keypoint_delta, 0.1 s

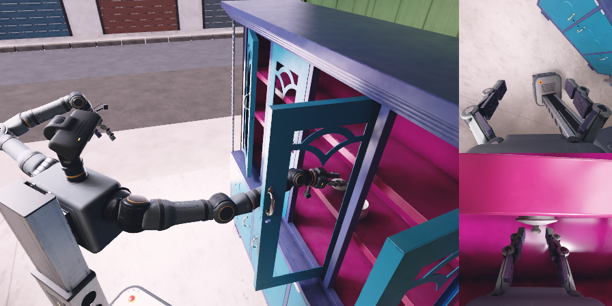R 471 774 937, 92 28 29, -30 0 95, 40. L -608 725 1196, 30 95 12, 82 -19 -54, 106. Camera 1835, 0 56 83, 100 0 0

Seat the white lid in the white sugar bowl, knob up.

R504501501500500502499500501 L500500500
